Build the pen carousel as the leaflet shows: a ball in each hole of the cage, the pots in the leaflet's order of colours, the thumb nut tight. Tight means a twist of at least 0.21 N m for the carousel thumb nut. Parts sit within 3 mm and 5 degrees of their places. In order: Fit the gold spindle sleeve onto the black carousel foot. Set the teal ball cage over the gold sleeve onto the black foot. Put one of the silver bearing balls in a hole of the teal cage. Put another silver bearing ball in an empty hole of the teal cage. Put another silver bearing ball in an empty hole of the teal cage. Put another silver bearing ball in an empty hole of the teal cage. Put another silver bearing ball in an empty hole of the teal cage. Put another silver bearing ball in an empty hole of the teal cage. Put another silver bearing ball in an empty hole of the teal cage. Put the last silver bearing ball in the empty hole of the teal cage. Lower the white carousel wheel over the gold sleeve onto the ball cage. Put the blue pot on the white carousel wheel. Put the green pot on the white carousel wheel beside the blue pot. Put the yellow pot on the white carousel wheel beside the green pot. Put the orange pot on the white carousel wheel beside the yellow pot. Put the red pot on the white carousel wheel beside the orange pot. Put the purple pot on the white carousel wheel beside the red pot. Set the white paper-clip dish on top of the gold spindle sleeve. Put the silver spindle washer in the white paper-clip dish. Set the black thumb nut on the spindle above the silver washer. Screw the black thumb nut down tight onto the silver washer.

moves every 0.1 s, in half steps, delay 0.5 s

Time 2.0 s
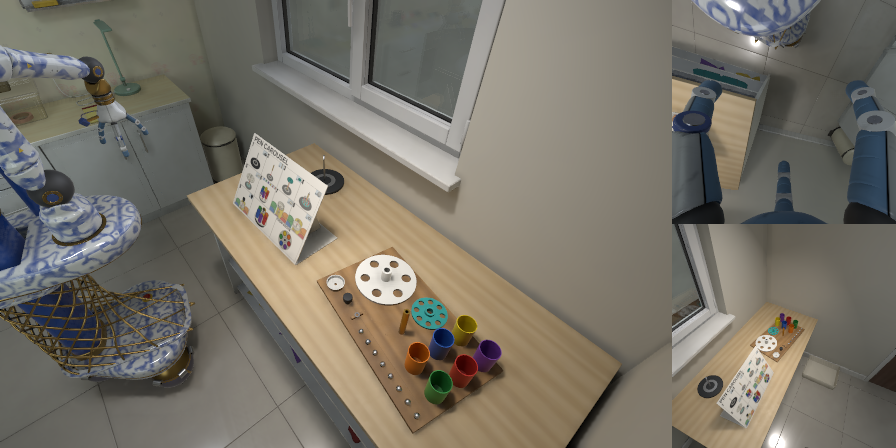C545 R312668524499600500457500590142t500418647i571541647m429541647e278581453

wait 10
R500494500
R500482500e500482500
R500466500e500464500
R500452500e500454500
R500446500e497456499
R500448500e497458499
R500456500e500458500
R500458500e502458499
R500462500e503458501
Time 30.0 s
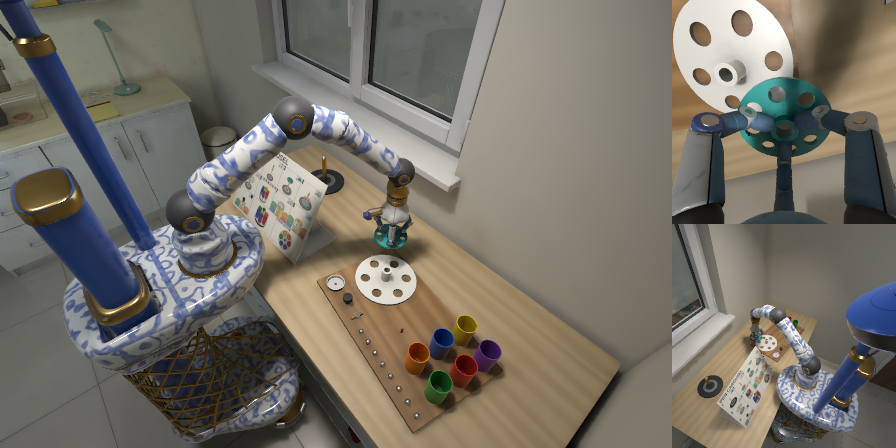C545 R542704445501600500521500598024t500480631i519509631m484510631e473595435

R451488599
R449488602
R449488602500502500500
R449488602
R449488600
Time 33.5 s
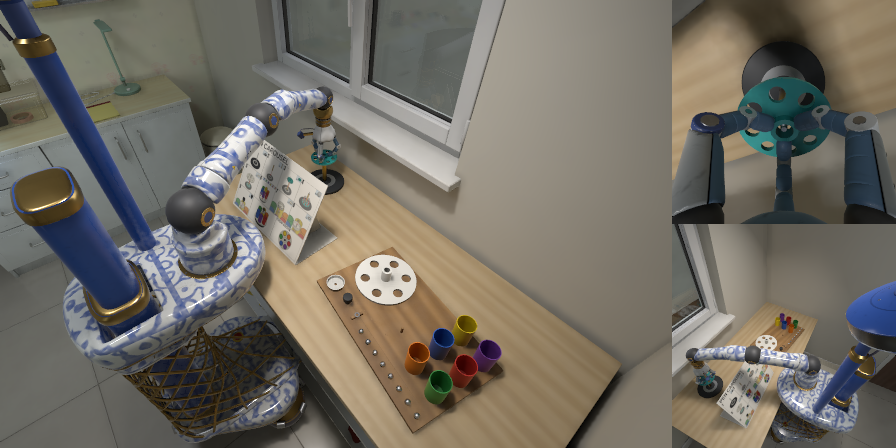C545 R490703548500600500526500596024t500480631i519510631m484509631e447624480

hold
R500510500
R500522500
R500540500
R500552500
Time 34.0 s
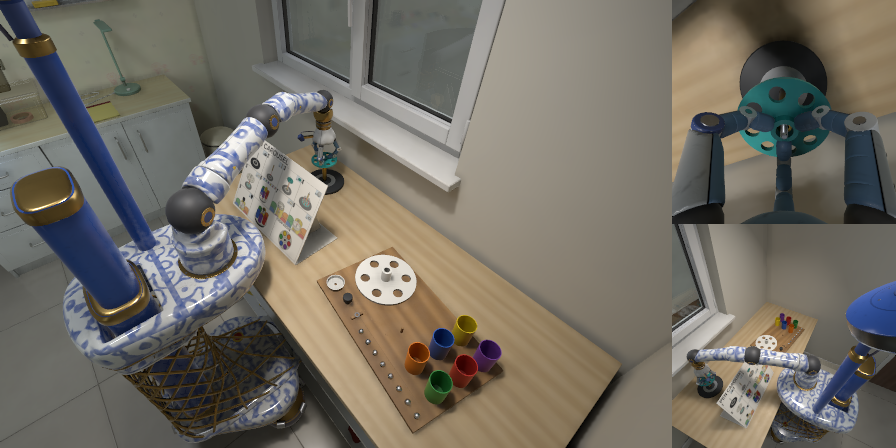C545 R490706548500600501526499596024t500480631i518510631m484509631e447625480

R500556500
R502550499
R502536499
R501522502t500508495i486495492m512494493
R501510502t500503499i495498498m504498498
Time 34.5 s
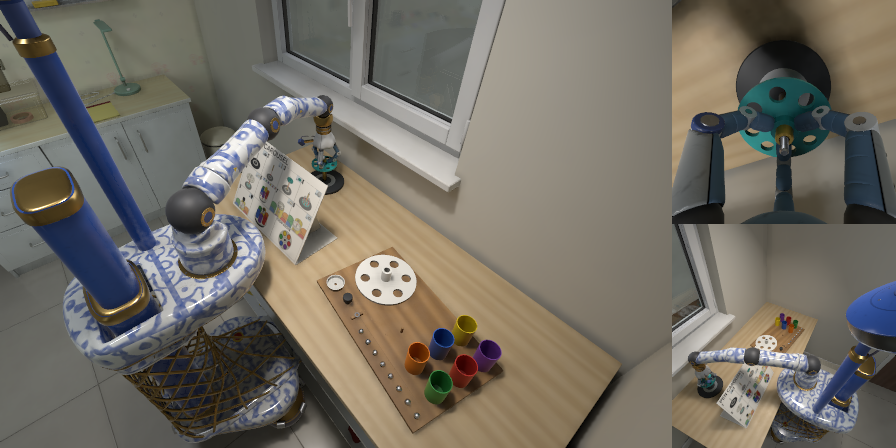C545 R490713548500600500526500596024t500480631i518510631m483509631e447629481

Rt500499500i500500501m499500500
Ri501501500m499501500
Rt500498500i501501500m498501500
Rt500498499i502501499
Rt500496500i503502499m497502500
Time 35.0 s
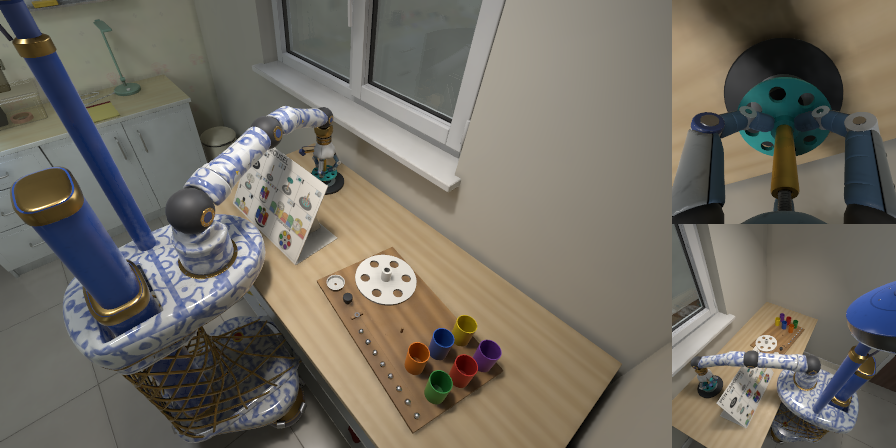C545 R490722548500600500526500596024t500480631i518510631m483509632e448635482

hold
Ri502501500m496502500
Ri501501501
R499496498m498502500
R499482498t500499501m499501501
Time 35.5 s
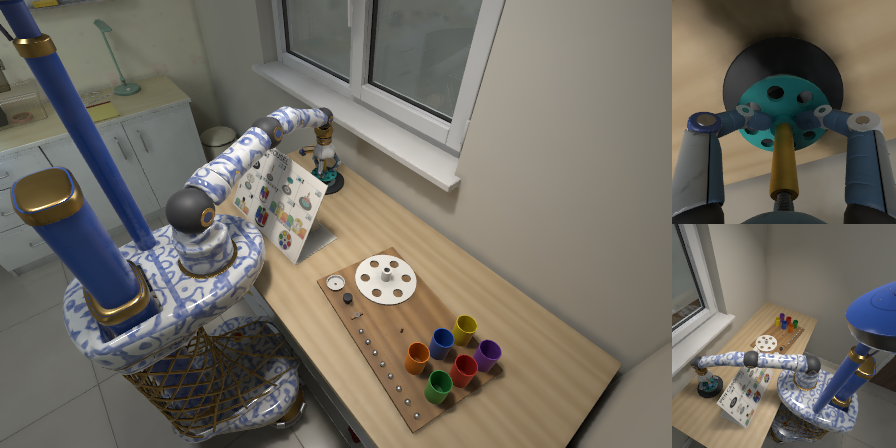C545 R490722548501600501526499596030t500476631i521512632m481511632e448635482

R500464500
R500442500
R499424498
R500414496
R503416488500502500500
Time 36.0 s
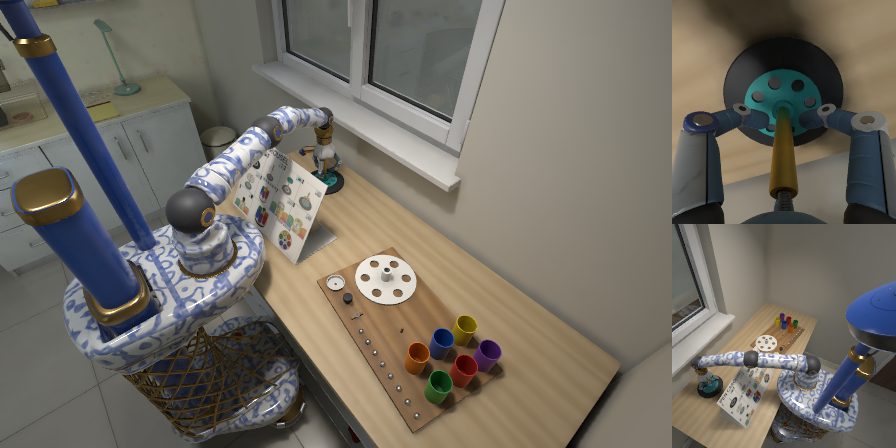C545 R490720548501600501526499596037t500474632i523513632m477513632e448634482

R517434463500508500500
R530454433498514501500t500504500i498499501m503498500
R543476412498516501500t500506500i496498501m505497500
R547496404498514501500i496498500
R549508401498514501500t500501499i498499499m502499499e510452463
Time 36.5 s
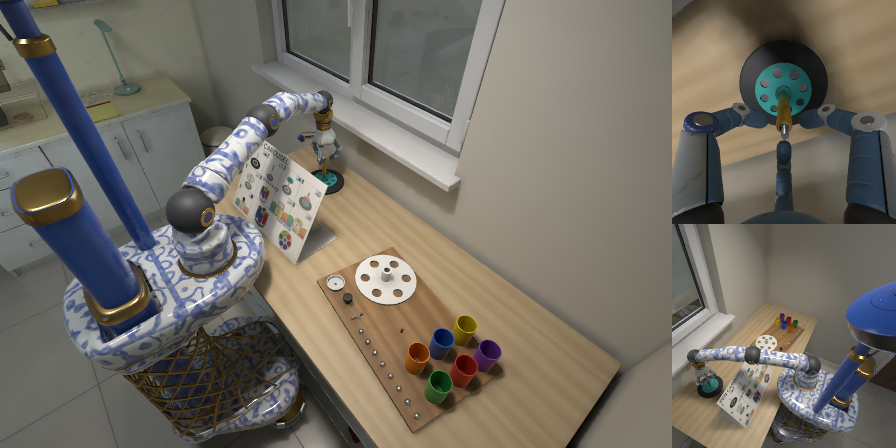C545 R490701547501600501527499596037t500473633i523513632m477513633e447621479

R551512398498514501500t500504497i492496495m507496495e514462466
R551516398498514501500t500499499i499499499m501499499
R549520401500514500500t500503498i494497497m506497497
R547520400500512500500t500499502i502501503m497502503
R544520399498512501500t500502500i498499500m502499500
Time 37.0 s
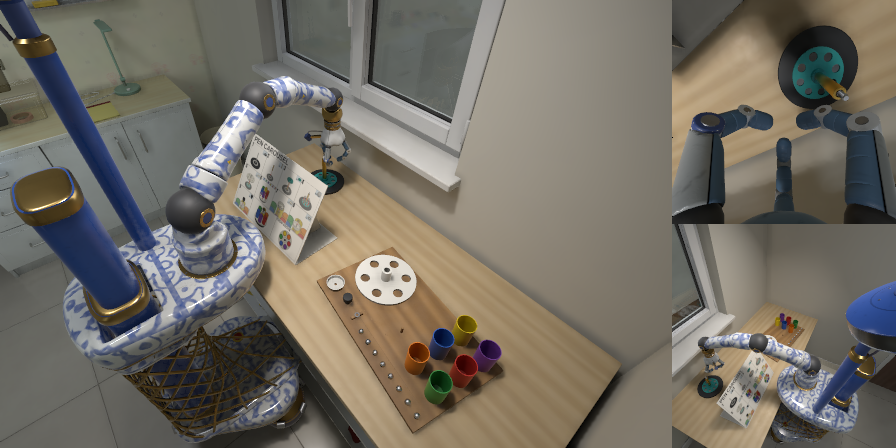C545 R501696525501600501539499592028t500478633i520511633m481511633e448603470

R543520397498512501500t500499502i503502502m496502502
R541520396500512500500i502501501m498501501
R537518393500512500500
R535516392497512499500
R531516394497512499500
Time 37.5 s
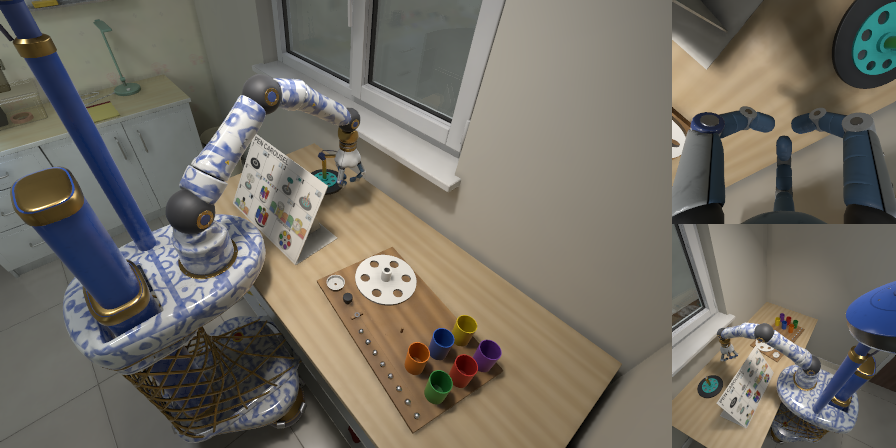C545 R513701499500600501550499587022t500480632i516509632m484509631e455596460

R527516393498512501500e522492465
R523514390500514500500e521494463
R521512389500514500500
R518512388500512500500
R514512388498512501500
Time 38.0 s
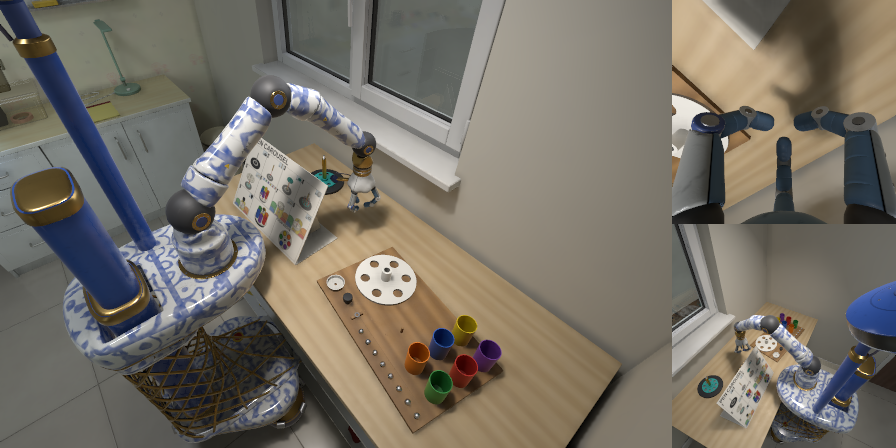C545 R523706471501600500559499581025t500479633i518510632m482510632e462592449

R510512390498512501500
R507510388500512500500
R505512387500512500500
R500512387498512501500
R497512389498512501500
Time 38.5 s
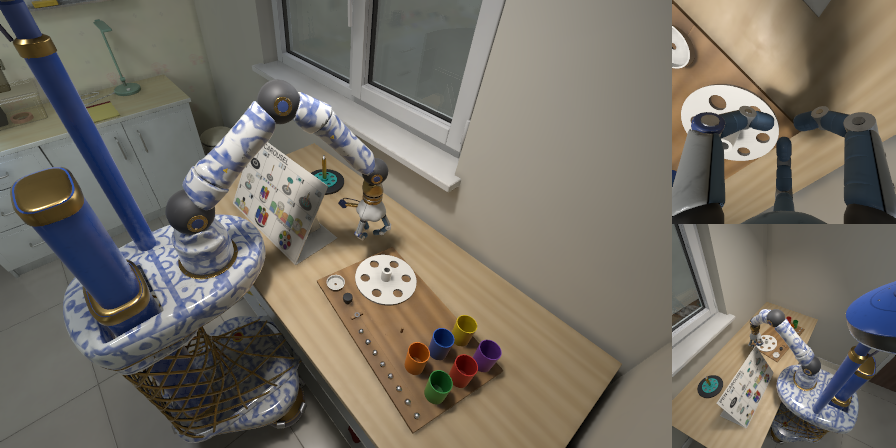C545 R528710441500600500568500573025t500479633i518510632m482510632e468591437

R495514389499512498500
R494514388499514498500
R492514388500512500500
R492514388500512500500
R493516390498512501500
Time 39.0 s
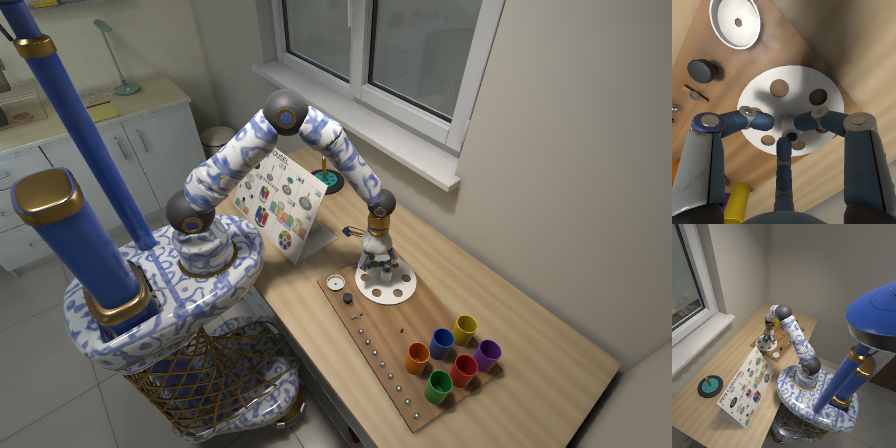C545 R528713411500600500576500565025t500479633i518510632m482510632e474590422

R495516389498514501500
R495518391500514500500e516526445
R498522392499514498500
R499526405497512499500
R500526433500508500500
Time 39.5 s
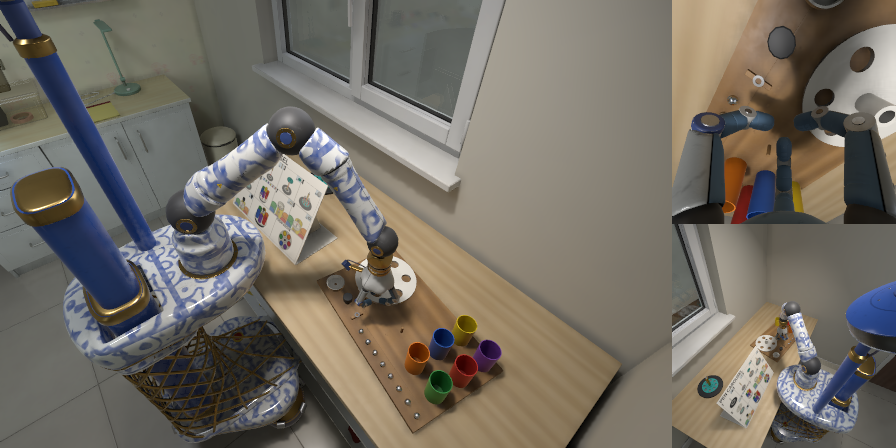C545 R526717382500600500583500556025t500479633i518510632m482510632e478593406

R502524462500504500500
R502516484
R500506496
hold
hold
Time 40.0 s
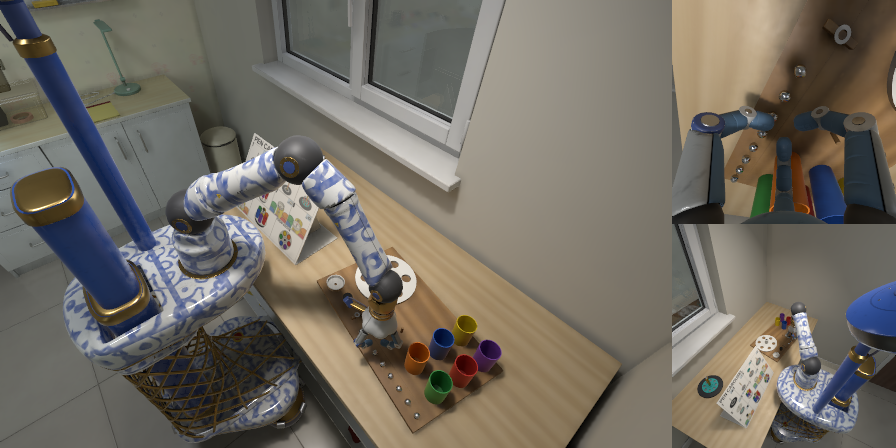C545 R526723357499600500588500547025t500479633i518510632m482510632e482601392

R501516502
R498532501
R496538502
R498530501t500503500i498499500m502499500
R498520501t500506500i496498500m504498500
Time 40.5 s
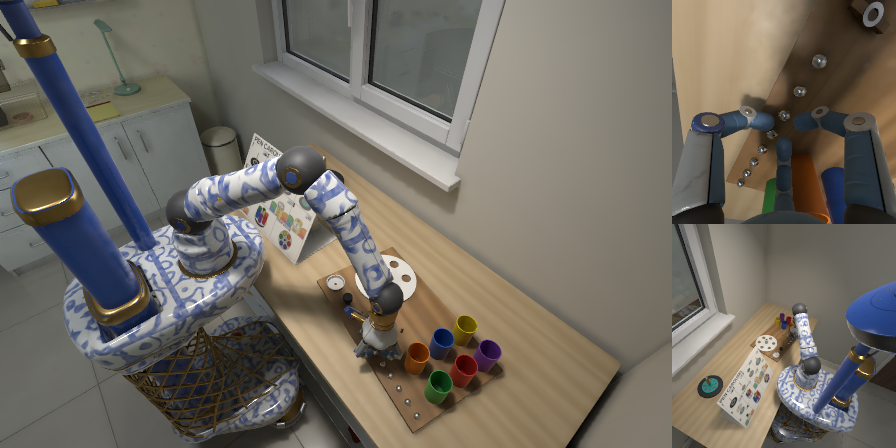C545 R526725354500600500589500546025t500479633i518510632m482510632e483603390

R500508500
Ri496498501m503498501
Rt500503501i497498501m503498501
Ri497498501m503498501
Rt500498501i501500501m504498501
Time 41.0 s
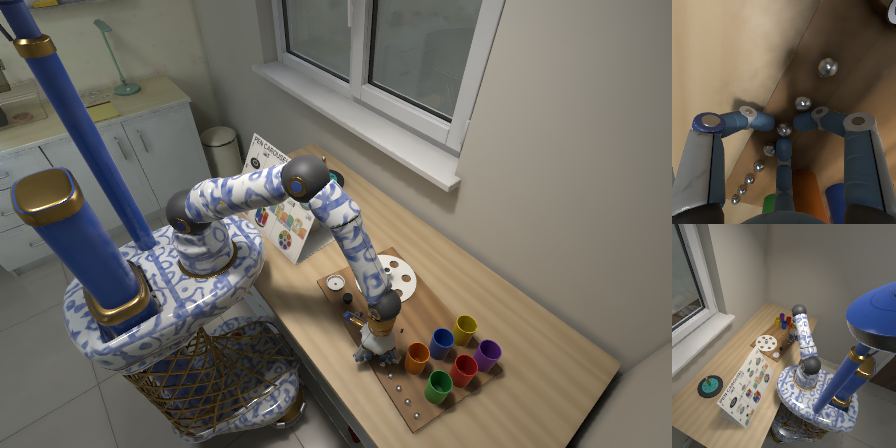C545 R525732355500600500589500546021t500482632i516510632m484509632e485607389

R500508500t500500499i499499499m501499499
Rt500503498i495497497m504498497
Rt500506497i491495495m507496495
Rt500507497i490495495m508495495
R500502500i491495495
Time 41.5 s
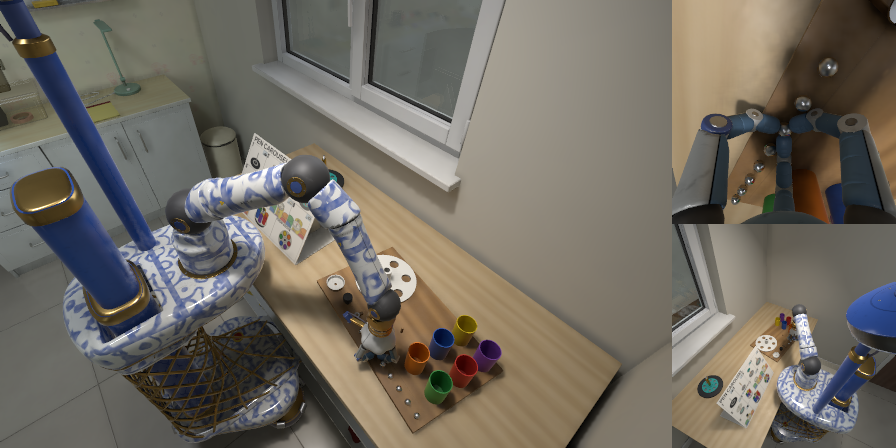C545 R525732355500600500589500546013t500486632i513508632m488507632e485607389

R500488500
R500470500
R499452503
R497444508
R501450532500502500500
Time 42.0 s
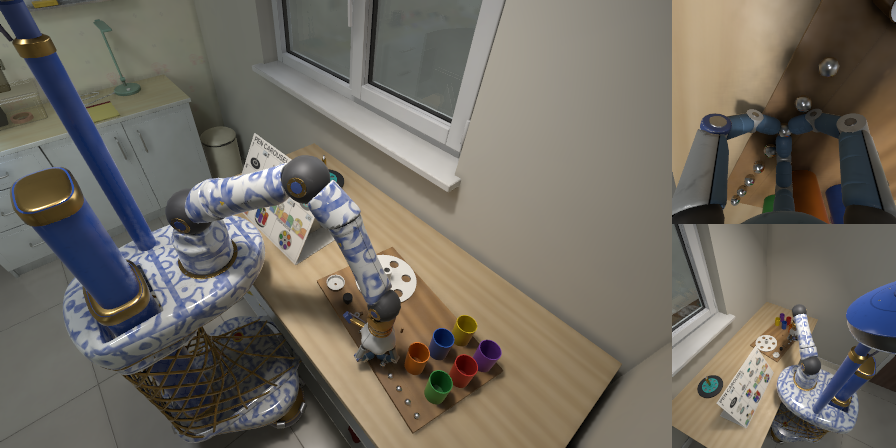C545 R525732355500600500589500546010t500487631i512507631m489506631e485607389

R502464562502502499500
R500476589504502498500
R500482604504504498500
R501486610504504498500
R501488615
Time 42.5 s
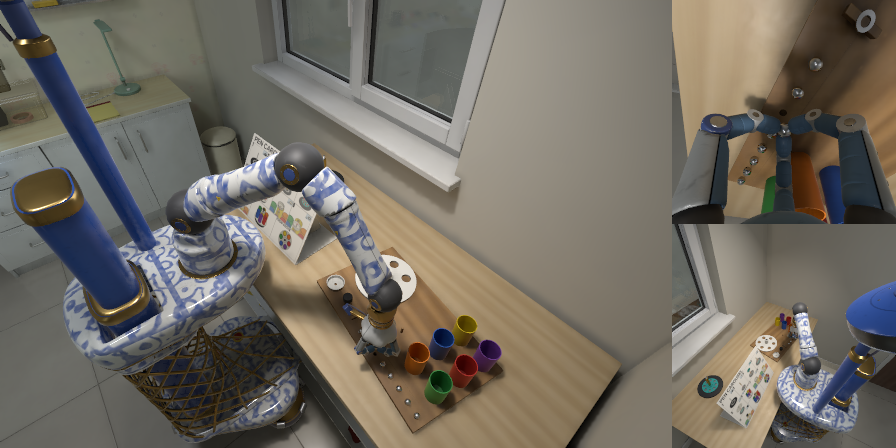C545 R525721357500600500589500546010t500487632i512507632m489506631e481599392

R500490613504502500500
R500490613504504500500e486488565
R500490613504504498500
R498490614504502498500
R496490614504502500500
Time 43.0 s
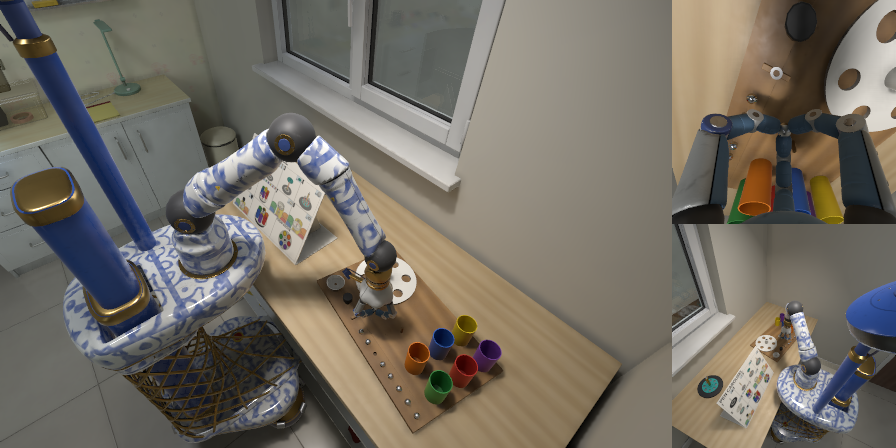C545 R526717384502600502590497543010t500487632i512507632m489506631e477591407

R494492615504502500500
R492494614504502498500
R488494611504502498500
R485494613504504498500t500506496i492494494m508496495
R483494614504504498500
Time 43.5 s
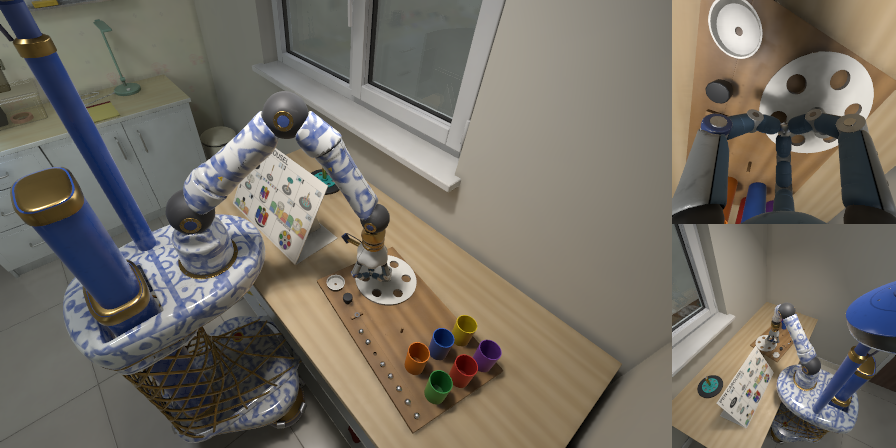C545 R525714414503600505591495541010t500487632i512507632m489506631e472589423

R477496611
R474498609504502498500
R470500610504504498500e469508554
R468502609504504498500e467510555
R463504607504502498500e467510551
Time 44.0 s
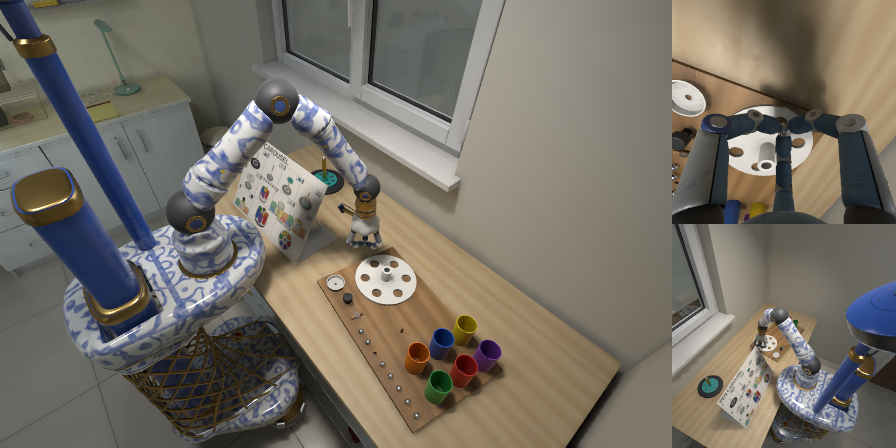C545 R522712445505600507592493538010t500487632i512507632m489506631e466588437

R457504605506502500500e466510547
R451506601504504500500e463510546
R449506600504504498500e460512545
R443508598504502498500e458512544
R437510594504502498500
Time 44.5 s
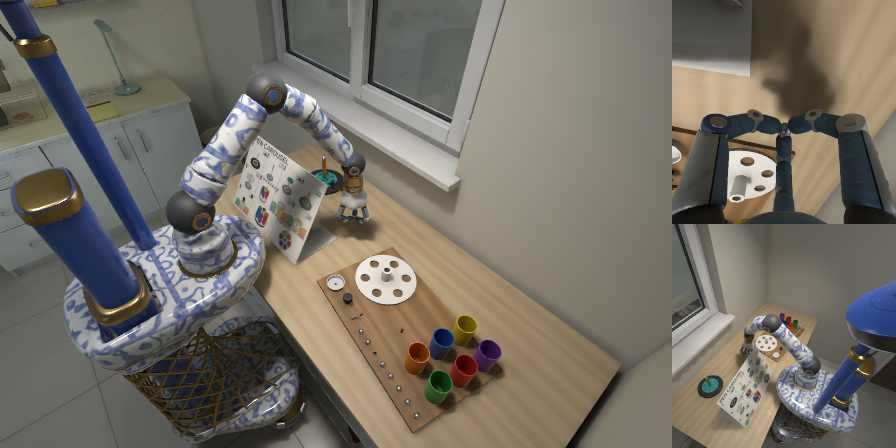C545 R515713474507599510593490535010t500487632i512507632m489506631e457590452

R434512591504504498500
R431514590506504498500
R431514588
R430514586504502500500
R433516589506504500500
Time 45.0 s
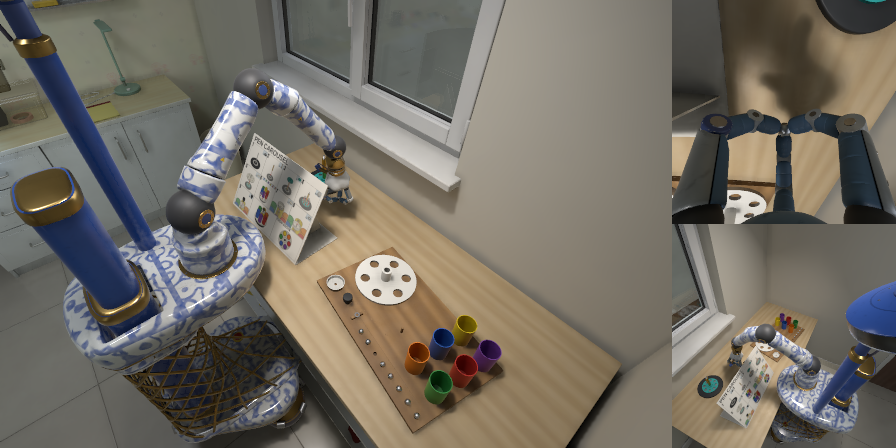C545 R501715500508599513594488532010t500487632i512507632m489506631e446594464

R444516593506506498500
R469514596506506498500
R495514591506504498500
R512518564506502500500
R517520534504502500500
